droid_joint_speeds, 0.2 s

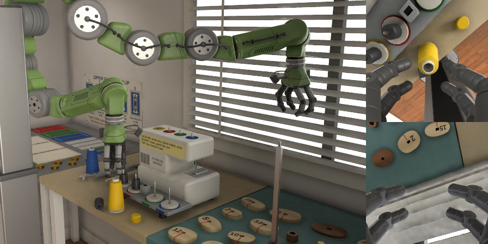R joints 32 63 19 21 143 120 38, 643 -528 332, 11 0 -99, 34 94 4, 54, tips 18 -35 135, 18 35 134, -18 34 134, -18 -35 135. L joints -71 -20 51 77 127 138 -117, 200 -143 146, 0 0 -100, -71 -70 0, 42, tips 18 29 147, 18 -29 147, -18 -29 146, -18 30 147. Torso joints 836. Base. Camera -566 -1278 606, 67 71 -22, 73 -68 1

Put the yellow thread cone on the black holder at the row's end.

[0.00, -0.01, 0.02, 0.00, 0.00, 0.01, -0.01, 0.57, 0.000, 0.000, 0.000, 0.000, 0.000, 0.000, 0.000, 0.000, 0.000, 0.000, 0.000, 0.000, -0.01, 0.00, 0.00, 0.00, 0.00, 0.00, 0.01, 0.66, 0.000, 0.000, 0.000, 0.000, 0.000, 0.000, 0.000, 0.000, 0.000, 0.000, 0.000, 0.000, 0.000, 0.000, 0.000, 0.00]
